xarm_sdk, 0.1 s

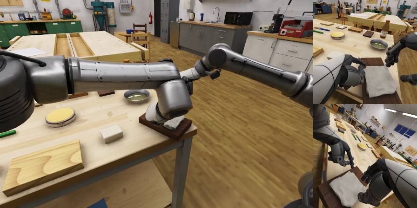R 600 -382 116, 7 9 -99, 67 73 12, 34, tips 14 25 134, 24 75 136, 6 76 135, -11 76 132. L 549 -304 76, 20 -57 -80, -80 -57 21, 0, tips 27 -85 102, 31 -119 132, 5 -44 70, -11 -40 64. Camera 135 -45 449, 76 -39 -53, -46 -89 0
right.set_servo_cartesian([599.6, -382.1, 115.8, 173.4, -0.8, 137.3])
right.set_gripper_position(280)
right.move_thumb(14.4, 25.1, 134.0)
right.move_index(24.4, 75.3, 135.6)
right.move_middle(6.5, 75.7, 135.4)
right.move_ring(-11.3, 76.2, 131.6)
left.set_servo_cartesian([548.9, -304.3, 75.9, 165.2, -34.6, -46.1])
left.set_gripper_position(0)
left.move_thumb(27.2, -85.3, 102.0)
left.move_index(31.2, -118.8, 131.5)
left.move_middle(5.4, -43.9, 70.0)
left.move_ring(-10.9, -40.5, 63.6)

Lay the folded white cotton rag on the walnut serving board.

right.set_servo_cartesian([602.9, -378.5, 122.3, 176.7, 0.1, 133.7])
right.set_gripper_position(284)
right.move_thumb(14.4, 25.7, 134.0)
right.move_middle(6.7, 75.6, 135.2)
left.set_servo_cartesian([549.5, -309.9, 69.2, 165.4, -34.5, -44.8])
left.move_thumb(27.2, -85.9, 101.5)
left.move_middle(5.5, -43.8, 69.0)
left.move_ring(-10.9, -40.8, 63.9)
